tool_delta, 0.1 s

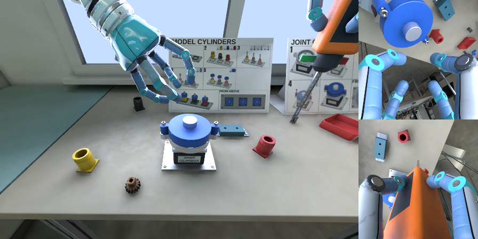R 217 -3 214, 0 100 -1, -49 -1 -87, 35, tips 0 -24 122, 23 0 122, 0 24 122, -25 0 122. L -6 102 246, 64 77 -2, 1 2 100, 46, tips 0 30 123, 30 0 123, 0 -30 124, -30 0 123. Base. Head 0 35. Camera 1160, 0 58 82, 100 0 0

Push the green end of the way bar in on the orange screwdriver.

R461514498501500484485t500527485i465498477m500464476r537498475 L497497486500482500501t500500500i501500500m500500500r500500500 B500500500 E501500
